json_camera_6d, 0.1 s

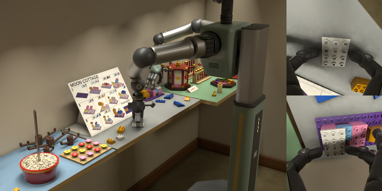R 87 -74 2575, -4 97 26, -60 18 -78, 40, tips 0 -30 129, 23 78 145, 0 27 131, -23 78 145. L -29 164 2078, 0 95 32, 2 32 -95, 53, tips 0 36 132, 23 -101 131, 0 -34 134, -23 -98 133. Base. Camera 1603, 0 -95 -32
{"right": {"position": [0.087, -0.074, 2.575], "rotation": [0.798, 0.182, -0.575, -0.602, 0.184, -0.777], "gripper": 0.040, "thumb": [0.000, -0.030, 0.129], "index": [0.023, 0.078, 0.145], "middle": [0.000, 0.027, 0.131], "ring": [-0.023, 0.078, 0.145]}, "left": {"position": [-0.029, 0.164, 2.078], "rotation": [1.000, -0.008, 0.019, 0.020, 0.325, -0.946], "gripper": 0.053, "thumb": [0.000, 0.036, 0.132], "index": [0.023, -0.101, 0.131], "middle": [0.000, -0.034, 0.134], "ring": [-0.023, -0.098, 0.133]}, "base": [0.000, 0.000, 0.000]}

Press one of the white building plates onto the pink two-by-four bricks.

{"right": {"position": [0.089, -0.084, 2.574], "rotation": [0.798, 0.181, -0.575, -0.602, 0.184, -0.777], "gripper": 0.056, "thumb": [0.000, -0.039, 0.136], "index": [0.023, 0.092, 0.137], "middle": [0.000, 0.037, 0.138], "ring": [-0.023, 0.096, 0.134]}, "left": {"position": [-0.029, 0.164, 2.078], "rotation": [1.000, -0.008, 0.019, 0.020, 0.325, -0.945], "gripper": 0.052, "thumb": [0.000, 0.035, 0.132], "index": [0.023, -0.103, 0.129], "middle": [0.000, -0.035, 0.134], "ring": [-0.023, -0.102, 0.129]}, "base": [0.000, 0.000, 0.000]}
